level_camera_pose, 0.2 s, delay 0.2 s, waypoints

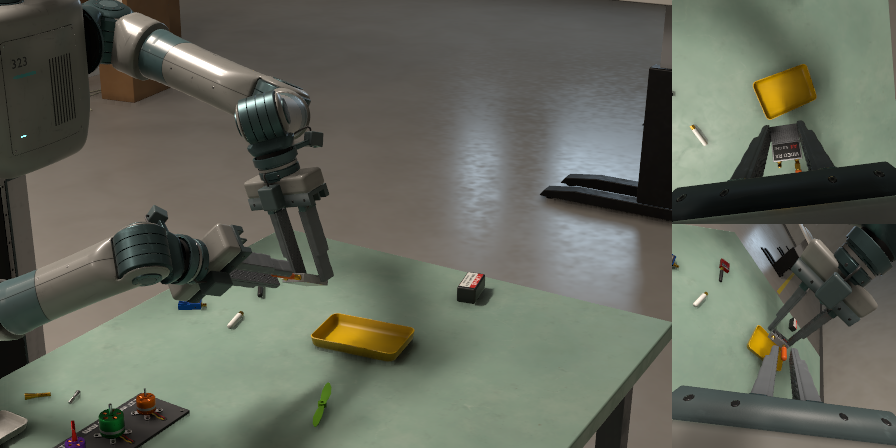R -95 689 1543, 65 40 64, 66 -71 -23, 19. L -44 721 1617, 28 95 -11, 76 -29 -59, 45. Camera 857, 0 37 93, 100 1 0
R476672636565540564566429477019 L489680654528595489576471441045

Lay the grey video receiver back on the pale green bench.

R476672636565540564564515425019 L489680654528595489575471440035
